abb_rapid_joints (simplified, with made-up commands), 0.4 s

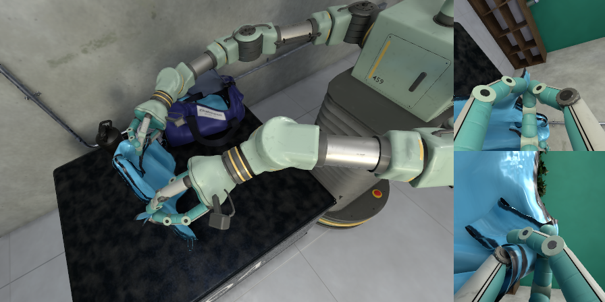R joints 90 28 -95 36 -12 33 119, 852 -212 388, 80 59 -11, 39 -37 84, 29, tips 0 16 136, 0 -21 136, 30 4 127. L joints 109 7 -110 56 -140 40 69, 836 14 470, 94 -20 -29, 31 8 95, 0, tips 0 5 147, 11 -6 147, -6 -3 147. Torso joints 213. Camera 766 204 834, -22 -50 -83, -85 52 -9
T_ROB_R: MoveAbsJ [89.8,27.7,-94.9,36.0,-11.9,32.5,118.9], v10, fine, tool0;
T_ROB_R: g_MoveTo 28.6;
T_ROB_R: Set_thumb [0.0,16.4,136.4];
T_ROB_R: Set_index [-0.3,-20.5,136.4];
T_ROB_R: Set_middle [29.7,4.2,127.5];
T_ROB_L: MoveAbsJ [109.0,7.5,-110.4,55.7,-140.1,39.6,69.2], v10, fine, tool0;
T_ROB_L: g_MoveTo 0.1;
T_ROB_L: Set_thumb [0.0,4.9,147.1];
T_ROB_L: Set_index [10.9,-6.4,146.8];
T_ROB_L: Set_middle [-5.7,-3.3,147.3];
Set_torso [213.1];

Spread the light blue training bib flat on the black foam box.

T_ROB_R: MoveAbsJ [89.8,26.6,-94.6,33.9,-11.7,32.7,118.8], v30, fine, tool0;
T_ROB_R: g_MoveTo 46.4;
T_ROB_R: Set_thumb [0.0,26.0,126.8];
T_ROB_R: Set_index [-30.3,-17.2,114.4];
T_ROB_R: Set_middle [28.3,-15.8,119.7];
T_ROB_L: MoveAbsJ [108.7,7.2,-110.1,54.6,-140.7,38.7,69.3], v20, fine, tool0;
T_ROB_L: g_MoveTo 20.4;
T_ROB_L: Set_thumb [0.0,-15.9,133.8];
T_ROB_L: Set_index [-14.7,7.9,128.5];
T_ROB_L: Set_middle [19.2,11.2,126.6];
